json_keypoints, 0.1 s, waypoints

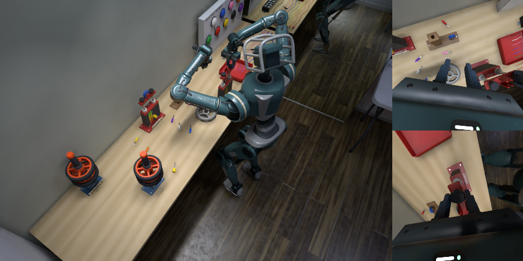R 366 -100 283, 0 0 -100, -99 -11 0, 33. L 432 126 348, 37 -10 -92, -26 -97 0, 35. Base. Camera -563 1029 1521, 44 -38 -81, -67 -74 -1
{"right": {"points": [366.8, -99.9, 402.6, 392.9, -97.1, 282.5, 339.8, -102.7, 282.7]}, "left": {"points": [388.0, 138.0, 458.7, 425.1, 99.4, 347.9, 439.4, 152.7, 347.8]}, "base": [0.0, 0.0, 0.000]}

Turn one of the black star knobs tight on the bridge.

{"right": {"points": [368.2, -100.0, 402.6, 398.5, -95.4, 282.3, 335.6, -102.7, 282.9]}, "left": {"points": [388.0, 137.7, 459.0, 425.2, 99.2, 348.1, 439.2, 152.5, 348.0]}, "base": [-0.1, 0.7, 0.000]}
